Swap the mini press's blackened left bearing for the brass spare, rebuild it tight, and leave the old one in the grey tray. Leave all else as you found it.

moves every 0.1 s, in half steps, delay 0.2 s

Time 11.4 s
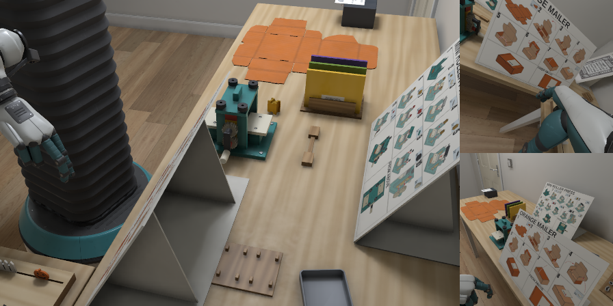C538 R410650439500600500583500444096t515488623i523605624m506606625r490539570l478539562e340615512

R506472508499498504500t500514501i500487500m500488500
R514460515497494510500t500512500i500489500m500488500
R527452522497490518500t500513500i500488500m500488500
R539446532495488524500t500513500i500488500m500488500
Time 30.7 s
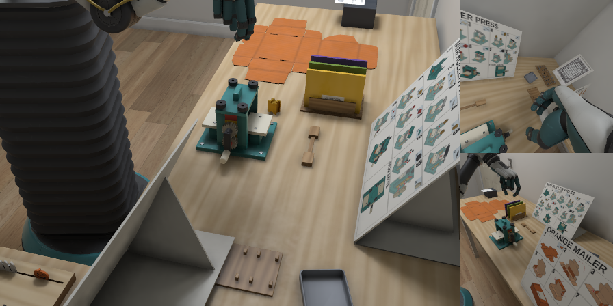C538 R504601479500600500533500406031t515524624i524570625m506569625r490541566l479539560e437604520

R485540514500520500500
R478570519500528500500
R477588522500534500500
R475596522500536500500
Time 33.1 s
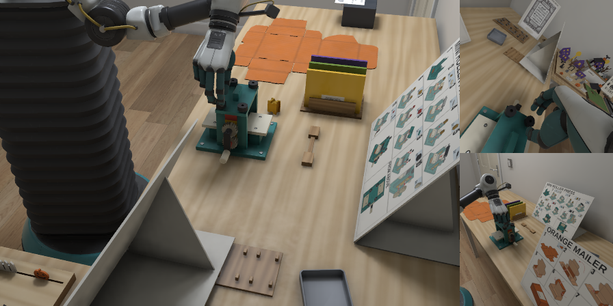C538 R495644488500600500463500407031t515524624i524570625m506569625r490541566l479539560e429617531

R498512501
R498504501
hold
hold
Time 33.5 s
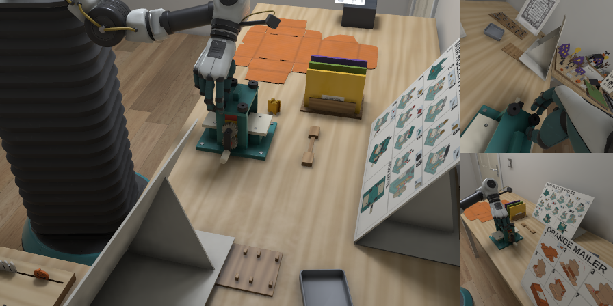C538 R495648488500600500462500407030t515524624i524570625m506569625r490541566l479539560e428617532

R498494501
R498488501t500505500i500495500m500496500
R499488502
Rt500505500i500495500m500496500
Rt500504500i500495500m500496500
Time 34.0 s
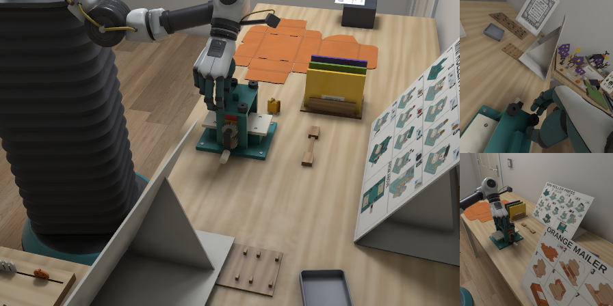C538 R495646488500600500462500407024t515527624i524566625m506566625r490541566l479539560e428617531

Rt500504500i500495500m500496500
Rt500499500i500495500m500496500
Ri499494500m500501500
Rt501507498i499497499m500497499l500500499
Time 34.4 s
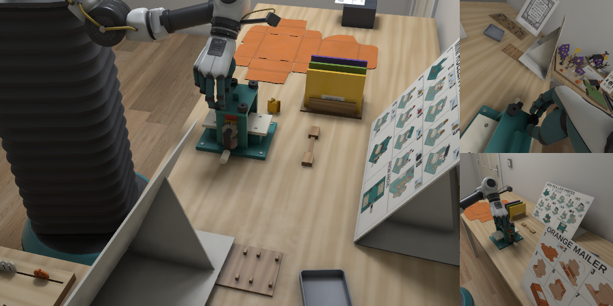C538 R495646488500600500462500407018t515529625i524561626m506563625r490541566l479539560e429617531

Rt501515496i498494497m500494497r500500497l500500497
hold
R497496503500492500500r500500497
R497496503500454500500i499493498r500500497l501501498
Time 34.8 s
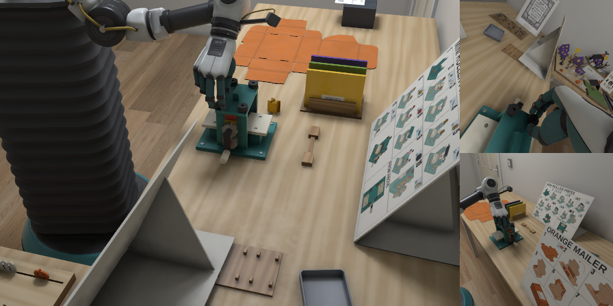C538 R495646488500600500462500407015t515531624i524560625m506563625r490541563l479539557e429617532

R498496501500412500500l501501498
R496496501500392500500m500494498r500500497l501501498
R496496501500388500500t501515496i499492498m500493498r500501497l500500498
R498496501500388500500t500517495i498491497m499492497l500500498
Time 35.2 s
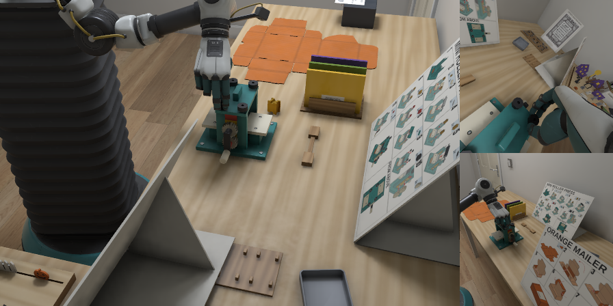C538 R495646488500600500516500401015t516531624i524560625m506562625r490541560l479540555e417625529

R498496499501388498500r500501497l500500498
R498496499501390498500t500518494l500501498
R498496499501394498500m500493497r500501498
R498496499501396498500
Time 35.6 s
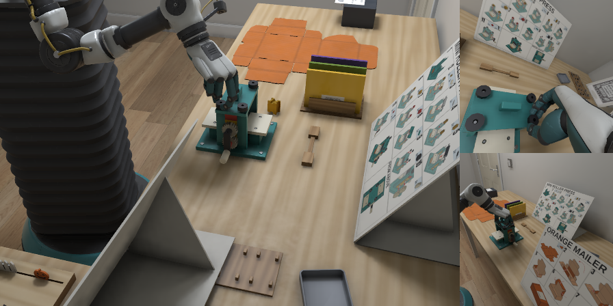C538 R495646488500600500584500446015t516531624i523560625m505561625r490542557l479541552e400628512

R500496500502394501500
R501496498502396501500
R501496498502402499500
R501496498502404499500
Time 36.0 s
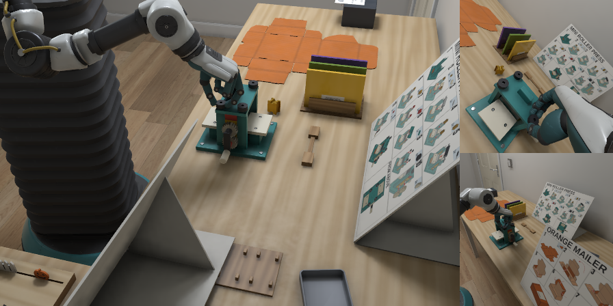C538 R494646488499600499598501521015t516531624i523560625m506562625r490542556l478541552e395618492

R502496499502406501500
R502498499502404501500t498518494r499501499l500500499
R502498499500400500500
R502496501502410501500t498512496i499494498m500496498
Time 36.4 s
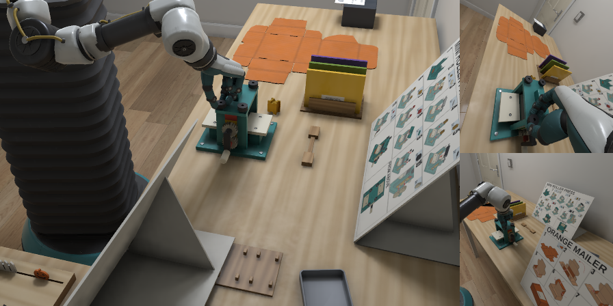C538 R494646488500600500560500580015t517531624i523561625m506561625r490542556l478541551e408610490

R501492502501442502500t498502499i500497499m501500499r501500500l500500501
R501490502499488502500t499498500i500501500m500501500r501499501
R502490501498544501500t499496500i500503500m500503500
R500492500500584500500t498494500i499507500m500507500r500499501
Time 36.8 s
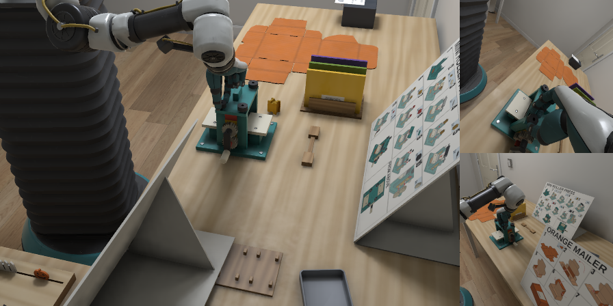C538 R495646488500600500523500597018t518530624i524562626m506562625r490543556l478542551e420605495

R498494501501600498500t498494500i499507500m500508501r500500503l501499503
R499498504502600501500t499497500m499510501r500499504l500499503
R501498504502598501500i500502500m500506501r500497504l501498505
R501496504500598500500t499501500i501500500m500501500r500499506l500500503
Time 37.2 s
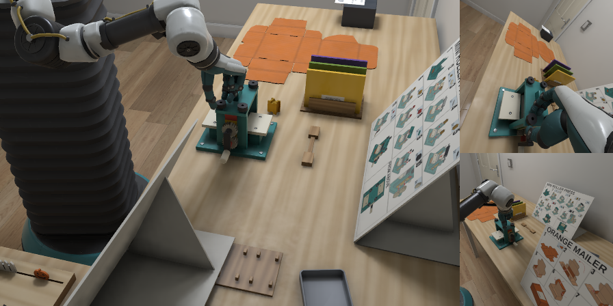C538 R494645488500600500578500563031t516524624i523570626m506570625r491542559l478541554e402612488

R501496504500600500500m500498500l500500503
R499498502500604500500m500497500l500500502
R499498502498608499500r499500502
R499498502498608501500l501499502
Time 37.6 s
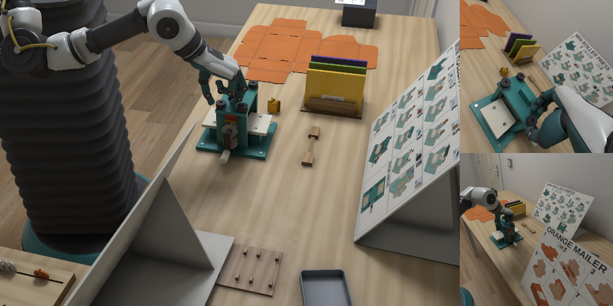C538 R495645488500600501600500503031t515524624i524570626m506571625r491540565l478540557e395618492

R499498502499608502500
R499500502499610502500
R499500502497612503500t500505500i500494500m500495500
R499498504497614503500
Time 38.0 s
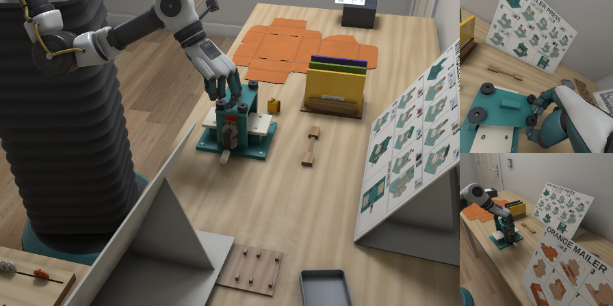C538 R495645488501600501572500430030t515525624i524570626m506569625r490540566l479539560e402628514

R499498504499612502500t500505500i500493500m500495500
R499498504499614502500t500504500i500493500m500495500
R498498501499592504500t500501500i500494500m500495500
R497500503499552504500t501499500i500497500m500498500
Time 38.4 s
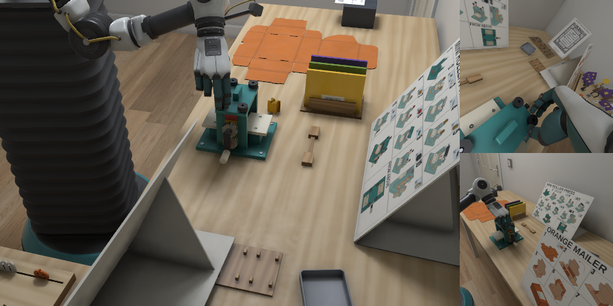C538 R495646488501600500486501401019t514529625i524562626m506564625r490540566l479539560e423621531

R497502503499498502500t501507498i499497498m500497498r500500499l500500499
R496500505502440501500t501515496i498495498m500494497r500500497l500500497
R496498505502404501500t502519494i498491496m500492496l501500497
R497498503500390500500r500500497
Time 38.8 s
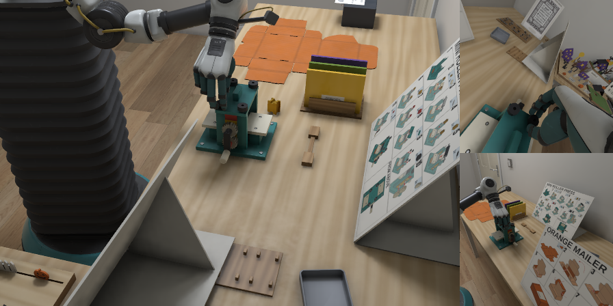C538 R495646488500600500483500401016t516531624i524560625m506562625r490540565l479539559e424621531

R498498501498388499500t500517494i498489496m499491496r500500497l501501497
R498498501498388499500m499491497
R498498499500388500500r500500497
R496498499500390500500m500492497r500501497l500500498
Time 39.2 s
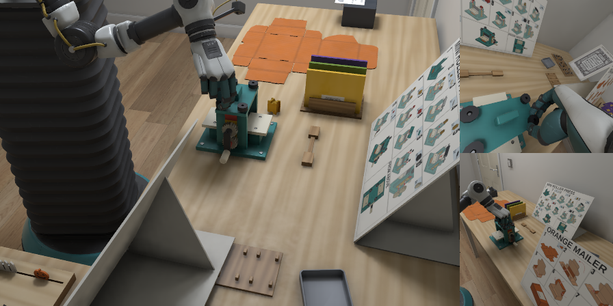C538 R495646488500600500561500420014t516531624i523559625m506561624r490540561l479540555e407629521

R496498499500390500500
R498498499500392500500t499518494i499491497m500494497r500501497l500500498
R498498499502392501500
R498498499502396501500
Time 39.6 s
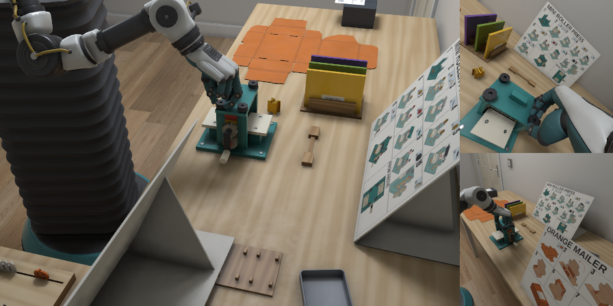C538 R495646488500600500598500479014t517531624i523559625m506561625r490541559l479540553e397625504

R499498498502402499500t498518494r500501499l500501499
R501498498502402499500
R501498498500404500500
R503498497500402500500r500501499l500501499
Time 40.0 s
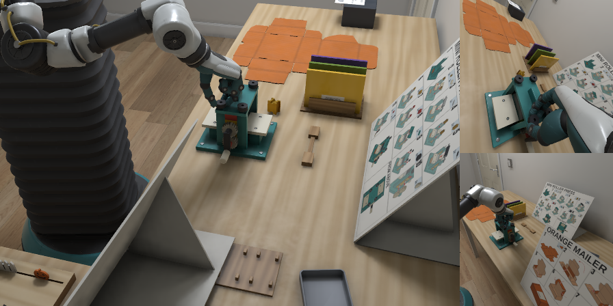C538 R494646488499600500585500552014t516531624i524559625m506562624r490541557l478541552e397614489

R503498497500398500500t498516495i498492497
R501496502502422501500t498507498i499495498m501497499
R501492502500458500500t498499500i500498500m501500500r500499501l500499501
R502490501500484500500t499497500i500501500m500502500
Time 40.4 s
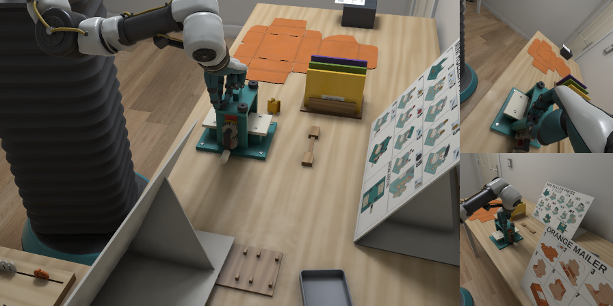C538 R494646488500600500526500597015t517531624i524560625m506562625r490542556l478542551e420606495

Rt498496500i500503500m499504500
Rt498494500i500508499m499506500r500499502l500500501
R499494504t498495500i499508499m500505500r500499504l500500501
Rt499498500r500498504l501499505
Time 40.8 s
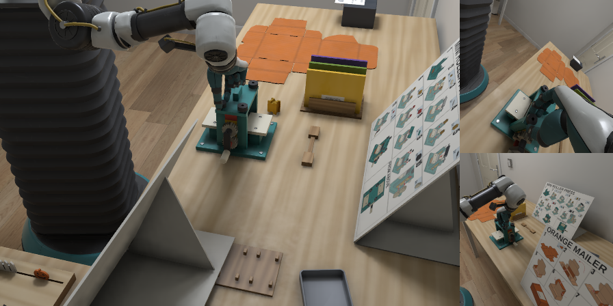C538 R495646488500600500519500598024t516527624i525564625m506566625r490541557l478541552e422604496

Ri499502500r500500506l501499503
R498496501500510500500
R498496501498546499500l500500502
R496498501498582499500i500499500r500500502
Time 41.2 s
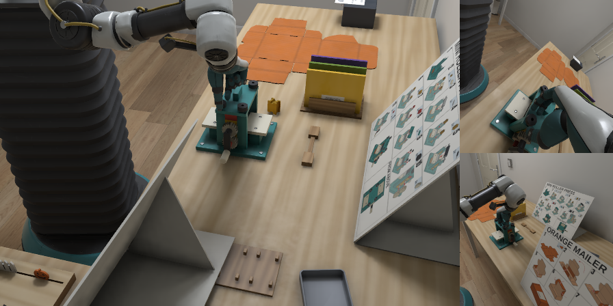C538 R495645488500600500522500598030t515524624i524570625m506569625r490540564l478540555e422605496

R496496501501596498500
R501498498501600498500l500500502
R504502501500600500500m499501501
R503498503500598500500l501499502
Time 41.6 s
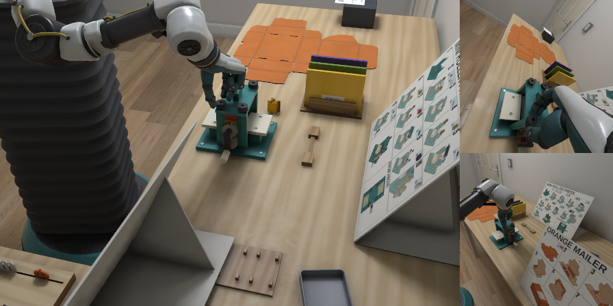C538 R494645488500600500577500564030t515524624i524569625m506569625r490540566l478540558e402611488

R500496506501600498500
R498496506498604499500
R499498504498606499500
R499498502498606499500
